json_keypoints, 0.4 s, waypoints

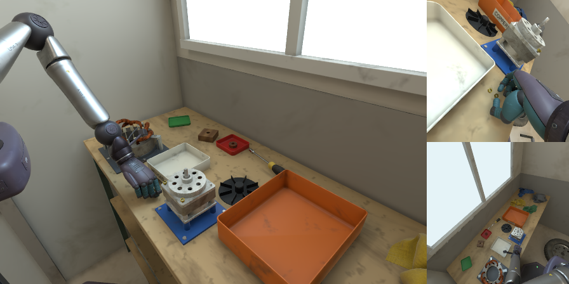R 402 -49 819, -1 0 -100, 27 -96 0, 9, tips 18 30 106, 18 64 108, 7 44 74, -10 40 66, -21 39 59. Base. Camera 221 -652 1360, 51 69 -51, 78 -62 -5
{"arm": {"points": [402.2, -48.8, 938.5, 397.7, -35.4, 818.5, 405.3, -62.9, 818.5], "thumb": [17.8, 30.3, 106.2], "index": [17.7, 63.6, 108.3], "middle": [6.6, 44.0, 73.7], "ring": [-9.9, 40.4, 66.1], "little": [-21.1, 39.3, 59.5]}, "base": [0.0, 0.0, 0.000]}

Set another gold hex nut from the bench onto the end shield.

{"arm": {"points": [402.4, -48.9, 934.6, 397.8, -35.6, 814.6, 405.4, -62.8, 814.6], "thumb": [17.8, 30.5, 106.1], "index": [17.8, 63.3, 107.7], "middle": [6.6, 43.6, 73.2], "ring": [-10.0, 40.3, 66.2], "little": [-20.7, 39.4, 59.6]}}
